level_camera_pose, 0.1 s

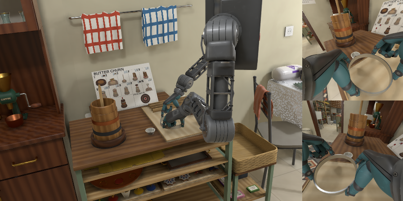R 62 681 1382, 2 91 -41, -100 0 -5, 58, tips 9 -2 123, 12 98 124, 7 44 71, -10 40 63. L 65 684 1276, -1 91 42, 100 0 4, 59, tips 8 4 123, 13 -98 125, 6 -44 72, -10 -40 64. Base. Camera 749, -3 38 92, 100 8 0
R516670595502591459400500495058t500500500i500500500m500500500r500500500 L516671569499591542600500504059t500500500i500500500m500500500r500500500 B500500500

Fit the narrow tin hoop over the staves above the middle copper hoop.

R508660593503591458400500495044t506504501i503495501 L509661569499591542600499504044t507495501i503505501m500500499r500500499
